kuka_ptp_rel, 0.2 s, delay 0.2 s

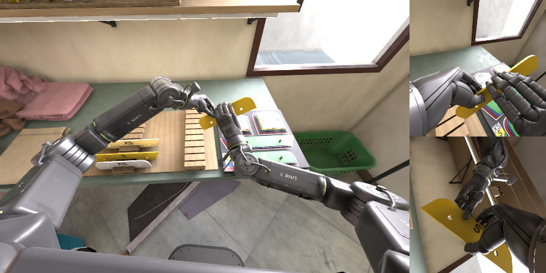R joints 44 36 -78 115 -57 -56 65, 551 -31 188, 96 -2 -28, 24 58 78, 48, tips 13 8 105, 18 69 105, 3 69 106, -11 69 102, -23 65 91. L joints 57 33 -56 99 -115 58 -114, 558 7 180, -20 -69 -70, -98 11 17, 0, tips 12 -33 104, 20 -45 105, 4 -44 105, -9 -36 47, -18 -36 43. Torso joints 717. Base. Head 4 51. Camera 130 6 582, 63 5 -78, 8 -100 0

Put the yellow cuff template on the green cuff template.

R: GRIP(34.1)
L: GRIP(3.6)
L: SET_thumb({thumb_x -0.1, thumb_y 1.5, thumb_z 0.4})
L: SET_index({index_x 0.5, index_y -2.5, index_z 0.3})
L: SET_middle({middle_x 0.0, middle_y -2.9, middle_z 0.4})
